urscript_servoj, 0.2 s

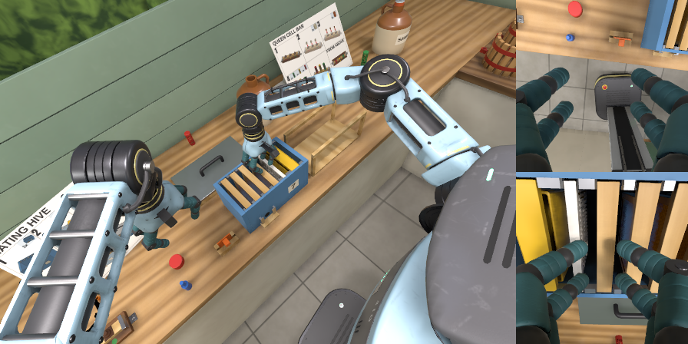R joints 108 31 -116 77 109 -78 -42, 560 -184 1031, 0 0 -100, 13 99 0, 25, tips 19 -20 131, 19 21 131, -19 21 131, -19 -21 132. L joints 145 28 -123 91 -51 83 -45, 488 129 1240, 18 -1 -98, -6 -100 0, 55, tips 19 34 131, 19 -37 131, -19 -37 131, -19 37 131. Torso joints 751. Base. Camera 178 133 1673, 46 -36 -81, -75 -64 -15
servoj([1.8894, 0.5406, -2.0244, 1.3360, 1.9053, -1.3673, -0.7391]) # right
rq_move(198) # right
set_thumb([0.019, -0.020, 0.131]) # right
set_index([0.019, 0.021, 0.131]) # right
set_middle([-0.019, 0.021, 0.131]) # right
set_ring([-0.019, -0.021, 0.132]) # right
servoj([2.5334, 0.4905, -2.1485, 1.5840, -0.8921, 1.4464, -0.7783]) # left
rq_move(129) # left
set_thumb([0.019, 0.034, 0.131]) # left
set_index([0.019, -0.037, 0.131]) # left
set_middle([-0.019, -0.037, 0.131]) # left
set_ring([-0.019, 0.037, 0.131]) # left
set_torso([0.751])
set_base([0.000, 0.000, 0.0000])

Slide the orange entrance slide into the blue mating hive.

servoj([1.9895, 0.5789, -1.9892, 1.2997, 1.9521, -1.5000, -0.7871]) # right
rq_move(195) # right
set_thumb([0.019, -0.022, 0.131]) # right
set_ring([-0.019, -0.021, 0.131]) # right
servoj([2.4895, 0.5114, -2.2164, 1.8065, -1.0488, 1.1668, -0.6474]) # left
rq_move(177) # left
set_thumb([0.019, 0.022, 0.131]) # left
set_index([0.019, -0.025, 0.131]) # left
set_middle([-0.019, -0.025, 0.131]) # left
set_ring([-0.019, 0.025, 0.131]) # left
set_base([0.000, 0.000, 0.0002])
